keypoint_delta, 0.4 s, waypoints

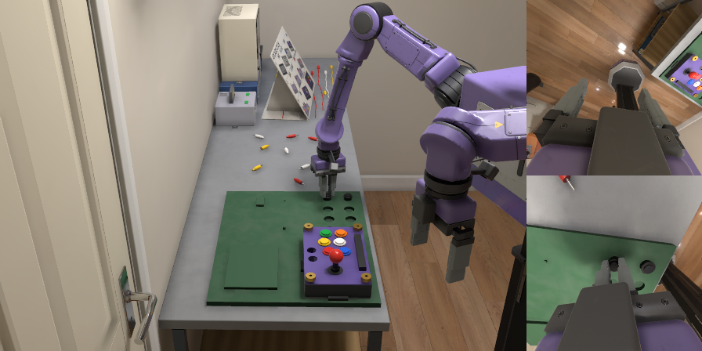R 173 943 1569, 0 100 1, 96 0 27, 17. L 266 592 780, 0 100 0, -32 0 95, 94. Base. Camera 982, -1 49 87, 100 2 0

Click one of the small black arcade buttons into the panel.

R494461474517500502484500494 L500500500 B500500500
